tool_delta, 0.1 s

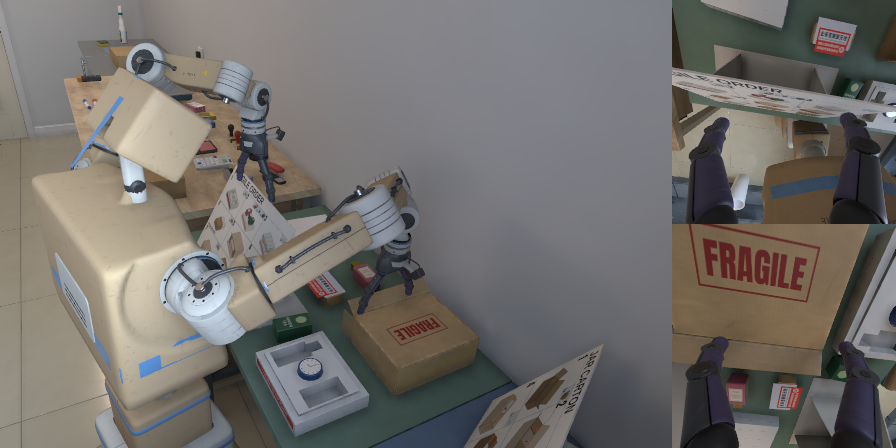R 159 734 933, -5 100 1, -82 -4 -58, 126, tips 0 -74 146, 0 74 146. L -177 557 1148, 0 100 0, 65 0 -76, 126, tips 0 75 146, 0 -74 147. Base. Camera 1684, 3 50 87, 100 -5 0

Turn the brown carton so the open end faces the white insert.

R496460508504503510499t500500500i500500500 L500500500 B500500500
